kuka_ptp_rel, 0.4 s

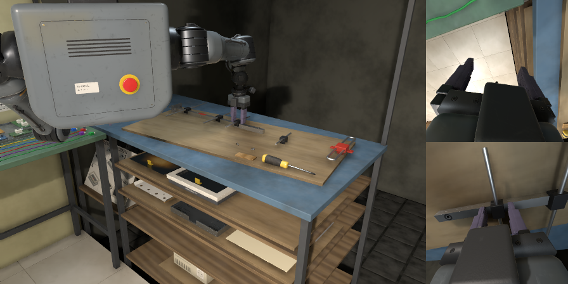R joints 79 56 -98 41 -74 8 -42, 505 -626 48, 1 0 -100, 87 49 0, 45. L joints 35 -13 -23 74 9 -111 18, 568 12 91, 0 0 -100, 0 -100 0, 94. Torso joints 491. Base. Camera -904 48 568, 86 -33 -38, -36 -93 0

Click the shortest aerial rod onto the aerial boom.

R: PTP_REL {A1 2.83, A2 3.50, A3 0.94, A4 5.21, A5 -2.94, A6 -2.04, A7 1.06}
L: PTP_REL {A1 -0.07, A2 0.00, A3 -0.03, A4 0.07, A5 0.01, A6 -0.02, A7 0.02}
